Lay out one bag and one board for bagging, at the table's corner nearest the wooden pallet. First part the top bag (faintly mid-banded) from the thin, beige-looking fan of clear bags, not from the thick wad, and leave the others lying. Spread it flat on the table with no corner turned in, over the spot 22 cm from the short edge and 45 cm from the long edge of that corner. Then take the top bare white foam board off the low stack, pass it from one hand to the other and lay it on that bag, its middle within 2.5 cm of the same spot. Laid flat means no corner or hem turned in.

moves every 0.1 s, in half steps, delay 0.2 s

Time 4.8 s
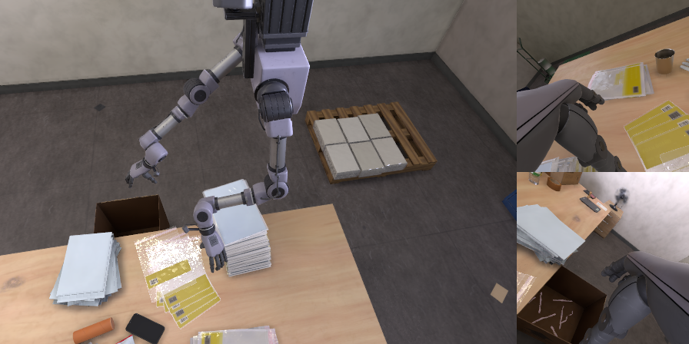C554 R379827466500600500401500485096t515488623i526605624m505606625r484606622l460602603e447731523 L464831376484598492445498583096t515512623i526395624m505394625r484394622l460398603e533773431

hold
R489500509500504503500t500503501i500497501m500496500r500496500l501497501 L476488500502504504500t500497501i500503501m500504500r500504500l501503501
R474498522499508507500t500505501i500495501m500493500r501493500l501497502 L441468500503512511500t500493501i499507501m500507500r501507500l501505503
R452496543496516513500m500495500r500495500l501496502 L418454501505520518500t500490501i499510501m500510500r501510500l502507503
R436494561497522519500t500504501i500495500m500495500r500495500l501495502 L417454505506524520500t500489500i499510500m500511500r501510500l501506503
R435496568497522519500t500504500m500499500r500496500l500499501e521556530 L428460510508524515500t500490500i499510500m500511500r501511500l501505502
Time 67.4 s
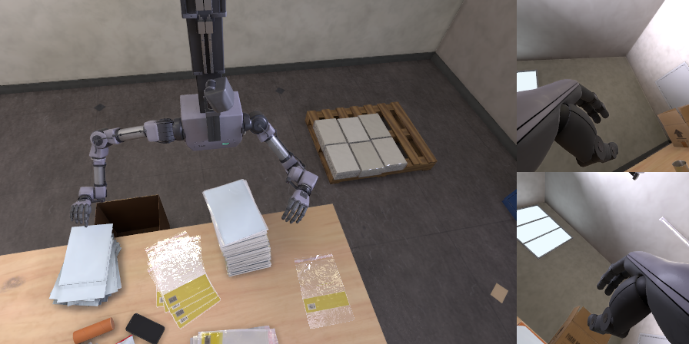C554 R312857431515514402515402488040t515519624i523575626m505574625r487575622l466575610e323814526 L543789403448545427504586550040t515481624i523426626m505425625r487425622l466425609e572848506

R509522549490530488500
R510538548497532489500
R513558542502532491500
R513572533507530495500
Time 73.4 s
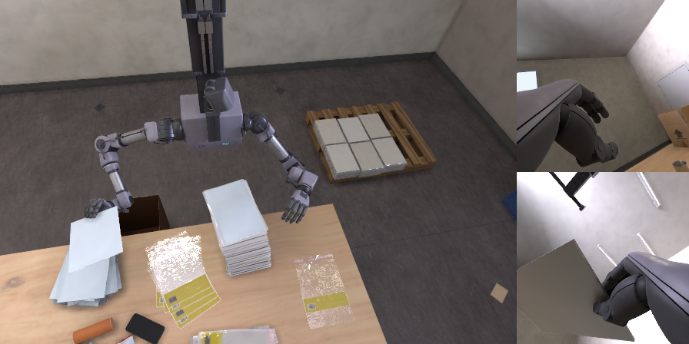C554 R340823418502464407486408536000t515539624i521553625m505553625r489552621l472549609e326823520 L543789403448545427504586550040t515481624i523426626m505425625r487425622l466425609e572848506

R564458478500462500500
R563456476500462500500
R564456478503462500500
R566456479504462501500
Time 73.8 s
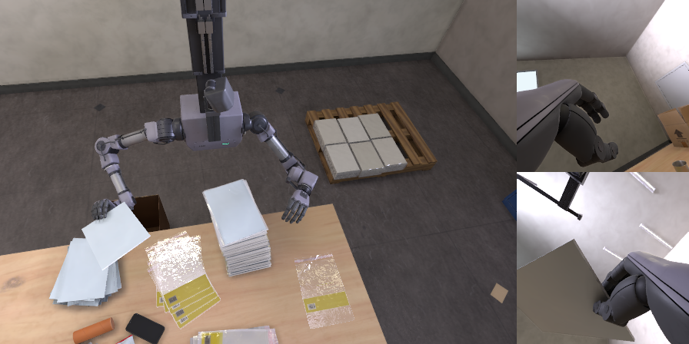C554 R355814413527462411476408532000t515539624i521553625m505553625r489552621l472549609e326824517 L543789403448545427504586550040t515481624i523426626m505425625r487425622l466425609e572848506

R567452477507462501500
R568450476510464501500
R573448477511466502500
R577444478516466504500
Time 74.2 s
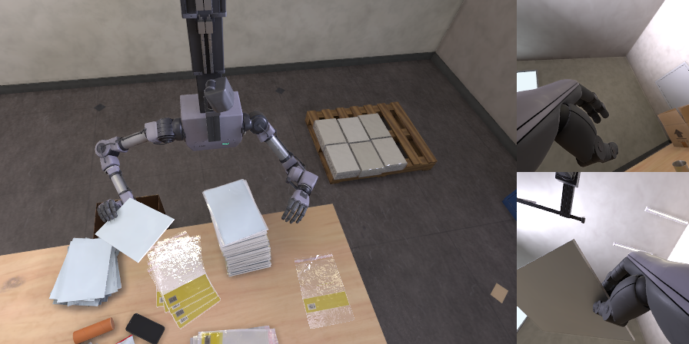C554 R370804409551466421469407520000t515539624i521553625m505553625r489552621l472549609e327825513 L543789403448545427504586550040t515481624i523426626m505425625r487425622l466425609e572848506

R580442478519468503500
R583440481521468506500
R583446484523472510500
R584452488525476515500
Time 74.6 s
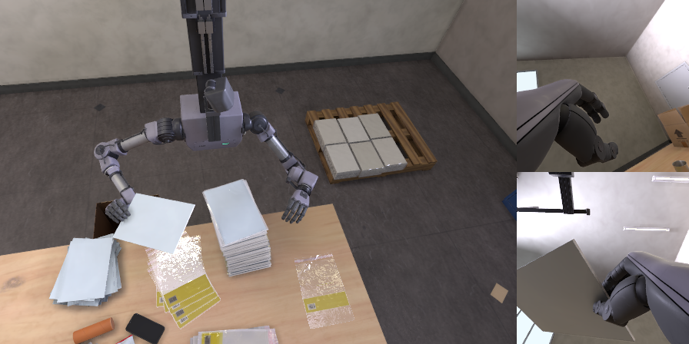C554 R388792404570476433468405501000t515539624i521553625m505553625r489552621l472549609e328825507 L543789403448545427504586550040t515481624i523426626m505425625r487425622l466425609e571849506

R583462492523478516500
R588470496523478519500
R595476498523478519500
R598482500519476518500
